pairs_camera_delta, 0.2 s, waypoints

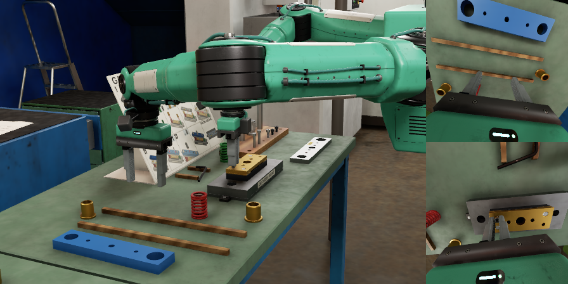R 53 48 1476, 3 96 27, 35 -26 90, 10. L -144 78 1222, 2 96 26, -90 -10 42, 68. Base. Camera 513, -3 -96 -26

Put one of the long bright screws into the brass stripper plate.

R: position x=-1 y=+3 z=+0 rotation rx=+1.6 ry=+53.2 rz=+14.5 grip=-10 | L: position x=+0 y=-1 z=+0 rotation rx=-0.1 ry=+0.0 rz=-0.4 | base forward=-1 left=+0 turn_left=+0.0
